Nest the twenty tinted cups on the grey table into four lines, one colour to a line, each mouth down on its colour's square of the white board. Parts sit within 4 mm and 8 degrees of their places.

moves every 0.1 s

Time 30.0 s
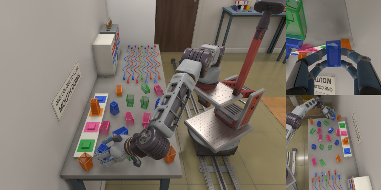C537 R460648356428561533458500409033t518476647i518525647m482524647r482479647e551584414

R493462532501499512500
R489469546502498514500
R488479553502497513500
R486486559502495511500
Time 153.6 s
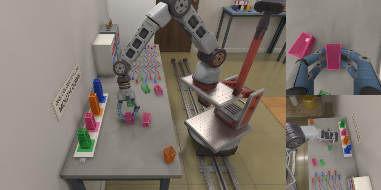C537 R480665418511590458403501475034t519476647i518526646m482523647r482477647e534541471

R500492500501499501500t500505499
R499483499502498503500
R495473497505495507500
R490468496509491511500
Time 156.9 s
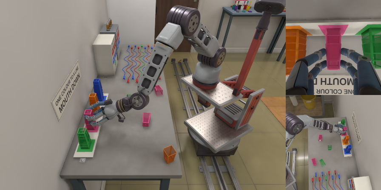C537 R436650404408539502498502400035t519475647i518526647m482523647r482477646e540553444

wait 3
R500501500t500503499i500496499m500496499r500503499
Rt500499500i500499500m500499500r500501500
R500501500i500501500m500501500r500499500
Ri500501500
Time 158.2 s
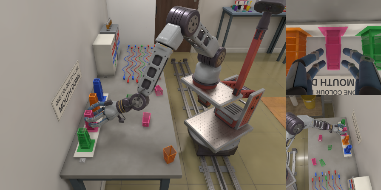C537 R437651404408539502498502400052t519466647i518534647m482532647r482468647e539554444

R502497500t500497500i500503500r500495500
R504493500
R509488500503499498500
R514485500508499494500
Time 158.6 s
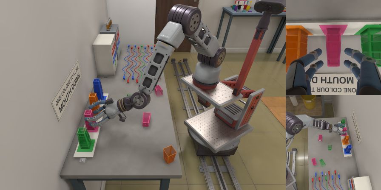C537 R438648404408540503499504400058t519463647i518537647m482537647r482463647e541551445

R521487501515498490500
R526491501521496486500
R530495502524495482500
R532496502524493480500
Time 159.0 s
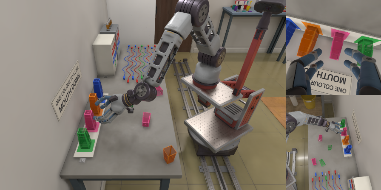C537 R449644405417555511507530405058t519463647i518537647m482537647r482463647e549544446

R534498501524491478500
R535499502524490477500
R536501502523489476500
R536501503522488475500
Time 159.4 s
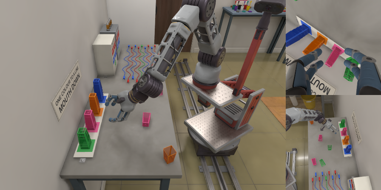C537 R464644406436573523534554422058t519463647i518537647m482537647r482463647e554540447

R537502503521486473500
R538503503519484471500
R538503503517483470500
R537505504515483469500
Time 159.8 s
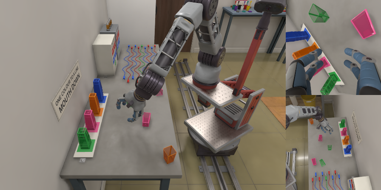C537 R481645407462586533570550449058t519463647i518537647m482537647r482463647e556539447

R537507504513482469500
R536510505511481468500
R530511504508483470500
R523513504505486474500
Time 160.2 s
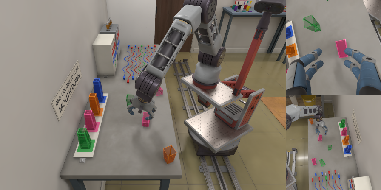C537 R497649409492591541596519477058t519463647i518537647m482537647r482463647e554542444

R515515504503490482500
R508515504502494489500
R503510502501497494500
R500503501
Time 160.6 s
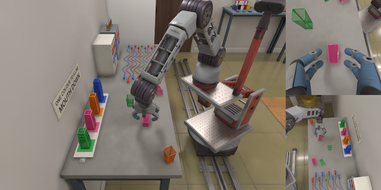C537 R502655410505590543599500487058t519463647i518537647m482537647r482463647e551546442

hold
hold
R499504501t500502500i500499500m500498500r500502500
R499508502t500505500i500495500m500495500r500505500
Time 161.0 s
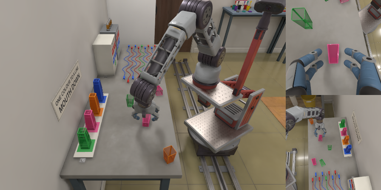C537 R501655410506590543599500488058t519463647i518537647m482537647r482463647e550546442

R500512503t500505500
R500515503500501500500t500505500i500495500m500495500r500505500
R500516503t500506500i500495500m500495500r500505500
R500515503t500506500i500495500m500495500r500505500
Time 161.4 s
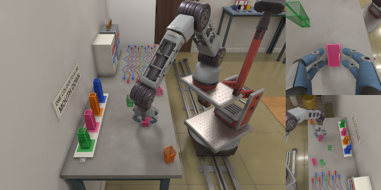C537 R501660411506590543599500487048t519469647i518532647m482532647r482468647e549548441

R501510502t500506500i500495500m500495500r500505500
R500507501t500506500i500495500m500494500r500506500
R500503501t500506500i500495500m500494500r500506500
Rt500501500i500499500m500494500r500506500
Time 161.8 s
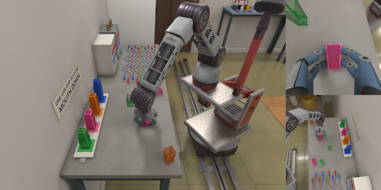C537 R501664412506590543599500487036t519476647i518528647m482526647r482475647e548549441

Rm500499500r500506500
Rt500503499i500498499m500498499r500501499
Rt500507498i500492498m500493498r500505498
Rt500508498i500491498m500491498r500507498
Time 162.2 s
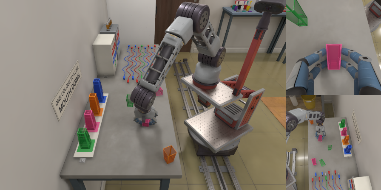C537 R501664412506590543599500487035t519477647i518527647m482524647r482478647e548549441

Rr500507498
Rm500492498
R500499500
R499492500500501501500
R497483499500502504500
R492472499499505510500
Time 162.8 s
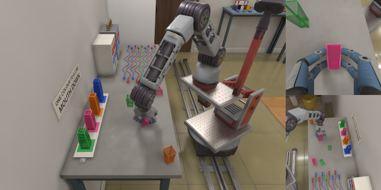C537 R501661412504590543599502485034t519477647i518527647m482524647r482478647e549547442

R486466498498509517500
R476462497495514524500
R467463496493517530500
R460466496490518533500
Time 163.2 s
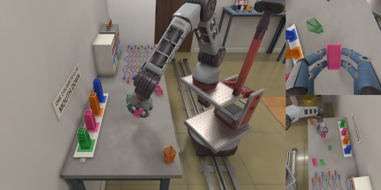C537 R490645411482590539589532466034t519477647i518527647m482524647r482478646e555539447

R458472495487518533500
R456477495484518533500
R456481495482517532500
R455484495479516531500
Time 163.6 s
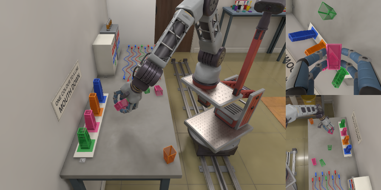C537 R471635409449581529554556437034t519477647i518527647m482524647r482478646e557535451

R455486495477515530500
R457490496475513528500
R459493496474510527500
R460495497473509525500
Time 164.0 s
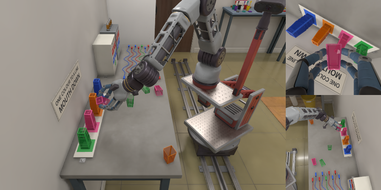C537 R452629407424563516518544412034t519477647i518527647m482524647r482478646e555536452

R463498497473507523500
R469501497476505519500
R476505498479503516500
R484508498484501512500
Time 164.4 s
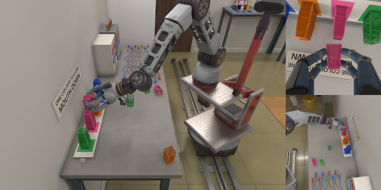C537 R439629405409542504502513401034t519477647i518527647m482524647r482478646e548540451

R491510499489500508500
R497507500
R499503500498500501500
R500500500
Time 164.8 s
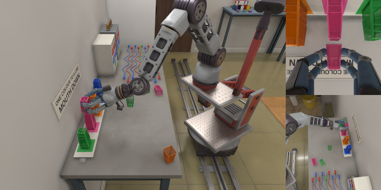C537 R436631405407536500501503400034t519477647i518527647m482524647r482478646e546543450

hold
R501501500
R502505499
R502510499500500499500
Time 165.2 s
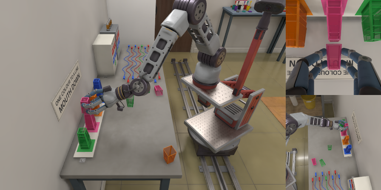C537 R437632404407536500501503400034t519477647i518527647m482524647r482478646e546543450

R502518499
R501525499
R500527499
R499523500
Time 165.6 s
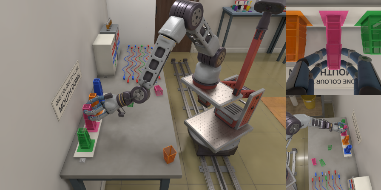C537 R437642404407537500501503400034t519477647i518527647m482524647r482478646e543548447

R500516500
R500511501
R500505500
hold
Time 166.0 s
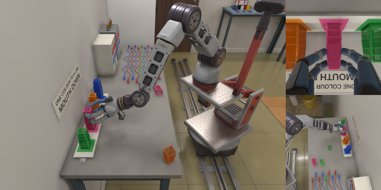C537 R437646404407537500501503400034t519477647i518527647m482524647r482478646e541551445

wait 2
Rt500503499i500495499m500495499r500504499
R500501500t500501500i500499500m500499500r500501500
Rt500499500i500501500m500501500r500499500
hold
Rt500499500i500501500m500501500r500499500
Rt500499500i500501500m500501500r500499500
Rt500495500i500505500m500505500r500495500
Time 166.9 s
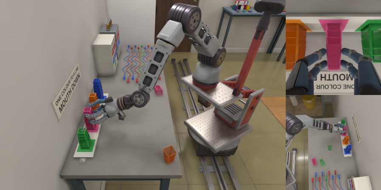C537 R437647404407537500501503400039t519474647i518529647m482526647r482476647e541551445

Rt500494500i500505500r500494500
hold
R501498500t500499500i500501500r500497500
R503494501i500499500
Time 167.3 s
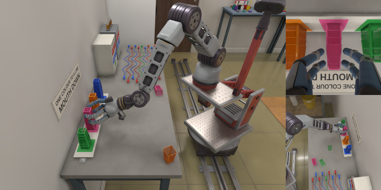C537 R437646404407537500501503400048t519469647i518533647m482530647r482470647e541551445

R508490503498502498500i500497500
R515486506496505495500
R524486514493509491500
R532490524489513487500
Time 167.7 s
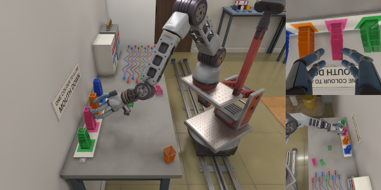C537 R445641409411545505491495400045t519470647i518531647m482530647r482470647e546544448

R537494532487515484500
R541496537486516482500
R543498540485517481500
R544499541485518481500
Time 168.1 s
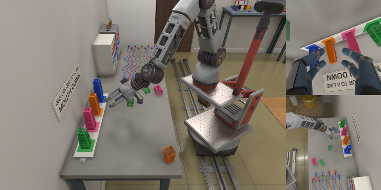C537 R463640424427568512466480408045t519470647i518530647m482530647r482470647e557531459

R543501541486517482500
R543502541486517482500
R543503542486517482500
R542503542486516482500
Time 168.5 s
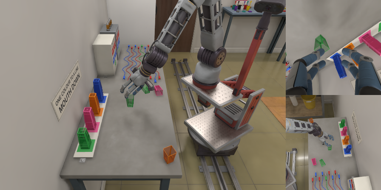C537 R482641442450586511439474425045t519470647i518530647m482530647r482470647e566522473

R542504542486516482500
R541505542487516482500
R541506541487516482500
R540508541486516482500
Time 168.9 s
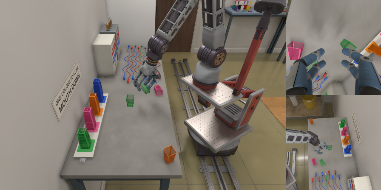C537 R500644459474597502418479446045t519470647i518530647m482530647r482470647e575516486

R540510541486516482500
R540512540486517482500
R536514536486516483500
R530516530488514485500
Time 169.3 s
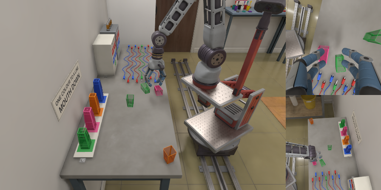C537 R515648473494599487406490468045t519470647i518530647m482530647r482470647e579514495

R521517521491511488500
R512517512494508492500
R505513505497504495500
R502507502
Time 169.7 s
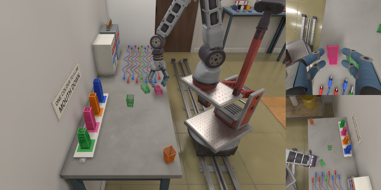C537 R522655478505597476402500480045t519470647i518530647m482530647r482470647e573516498

hold
R500500500500500500500
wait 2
R501502499
R501505499
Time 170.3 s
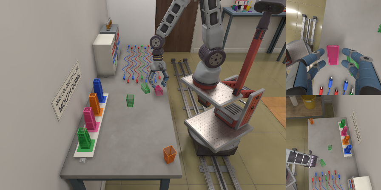C537 R522655478505597476402500480045t519470647i518530647m482530647r482470647e572516498

R501509499
R501512499
R501512499
R500510499
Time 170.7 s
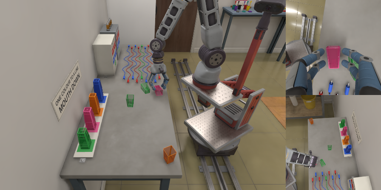C537 R523660478505597476402501480045t519470647i518530647m482530647r482470647e567517498

R500507499
R500505499
hold
hold
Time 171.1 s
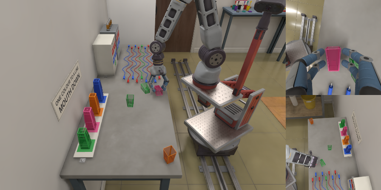C537 R523662478505597476402500480045t519470647i518530647m482530647r482470647e565518497

hold
Rt500505500i500496500m500495500r500504500
Rt500507500i500494500m500494500r500505500
Rm500494500r500505500
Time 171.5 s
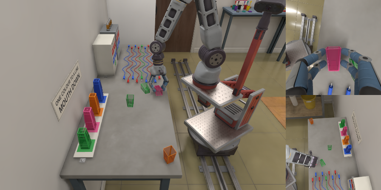C537 R523662478505597476402500480038t519474647i518528647m482526647r482474647e565518497

Rt500502500i500499500m500494500r500505500
Rt500501499m500494499r500505500
Rm500499499r500506500
Rt500506498i500494498m500495498r500504498
Rt500508498i500491497m500491497r500507497
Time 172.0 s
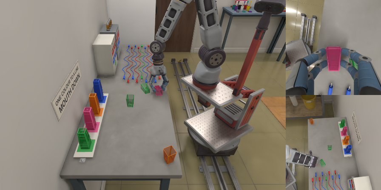C537 R523662478505597476402500480037t519475647i518528647m482525647r482477647e565518497

Ri500491498r500506498
hold
R500499500500500501500
R499492499501499502500
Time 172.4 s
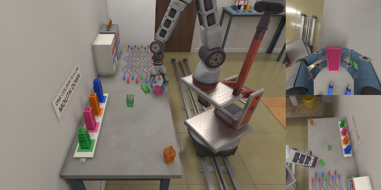C537 R523662478505597476402500480036t519475647i518527647m482524646r482477646e565518497

R497484497502498503500
R492476492504496505500
R486471486507493509500
R477468477511490513500
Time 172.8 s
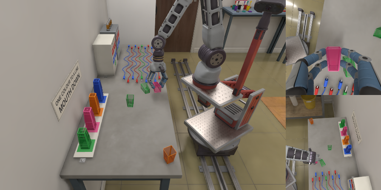C537 R519653475498598483404493474036t519475647i518527647m482524646r482477647e576515496

R470468470514488516500
R464472465515487518500
R463475464515486518500
R461480464514486518500
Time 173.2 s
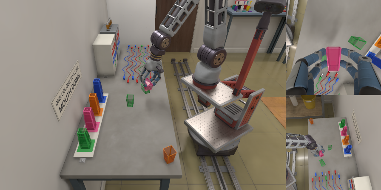C537 R504641461476597501414479453036t519475647i518527647m482524646r482477647e581514491

R460482463514487518500
R459485462515487518500
R459486462515486519500
R458487462515486519500
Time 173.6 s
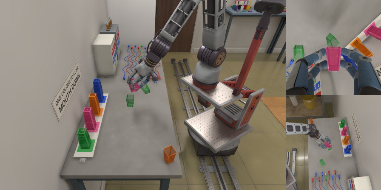C537 R486634446450586514432471432036t519475647i518527647m482524646r482477647e574517480

R458489461515486520500
R457491461515486520500
R456492462516485520500
R456493462516485520500
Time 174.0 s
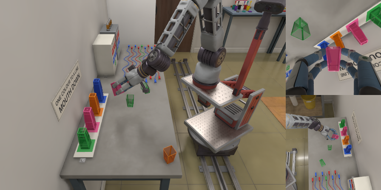C537 R467629429426564518456473414036t519475647i518527647m482524646r482477647e565524466

R456495462516485520500
R456497463517485521500
R456499465517485521500
R462501469516486519500
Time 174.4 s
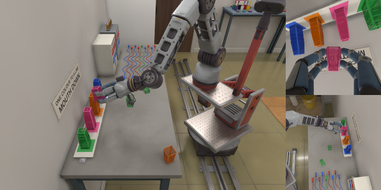C537 R448626413408536511483487402036t519475647i518527647m482524646r482477647e554536453

R469504476514487517500
R479508485510491513500
R488511493506494508500
R495508499503497504500
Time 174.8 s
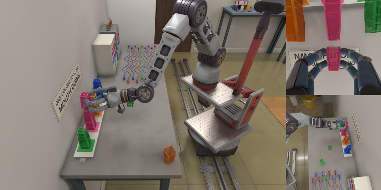C537 R438628404402518502498500400036t519475647i518527647m482524646r482477647e546546447

hold
hold
hold
R501505499502499500500
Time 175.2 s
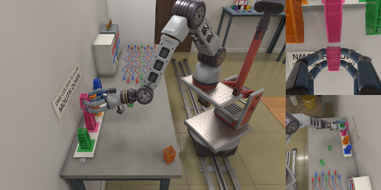C537 R438629405401516501499501400036t519475647i518527647m482524646r482477647e545547446

R501511499503499499500
R501520499
R500525500
R500528499
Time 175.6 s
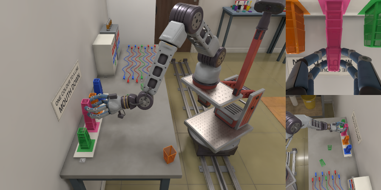C537 R438638404402517501500503400036t519475647i518527647m482524646r482477647e542551444

R500524500r500507498
R500517500
R500510500
R500504500
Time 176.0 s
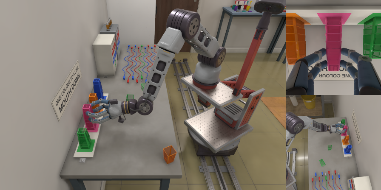C537 R438644404402517501500503400036t519475647i518527647m482524646r482477646e540556441

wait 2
Rt500503499i500496499m500496499r500504499
R500501500t500499500i500499500m500499500r500501500
Ri500501500m500501500r500499500
Rr500499500
Rt500499500i500501500m500501500r500499500
Ri500501500m500501500r500499500
Rt500495500i500505500m500505500r500495500
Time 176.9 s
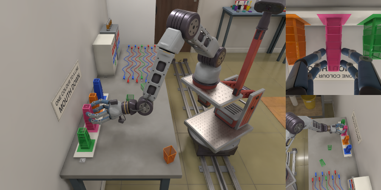C537 R438645404402517501500503400040t519473647i518529647m482526647r482475647e540556441

Rt500492500i500508500m500509500r500491500
Rt500490500i500510500m500511500r500489500
Ri500506500
R501497500t500497500i500502500
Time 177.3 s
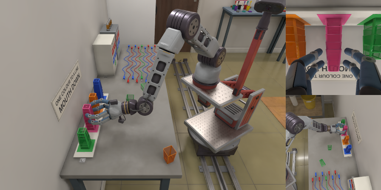C537 R438645404402517501500503400058t519463647i518538647m482536647r482465647e540556441

R504493501
R509488502503499496500
R513485504508498491500
R515486508515496484500
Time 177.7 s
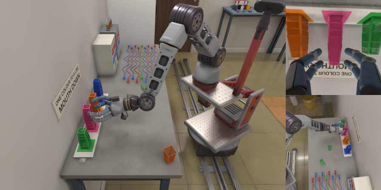C537 R442640405403523500502508400059t519463647i518538647m482537647r482463647e543550444

R516491512520494478500
R516493514520493476500
R515496513519493478500
R514497512518493479500
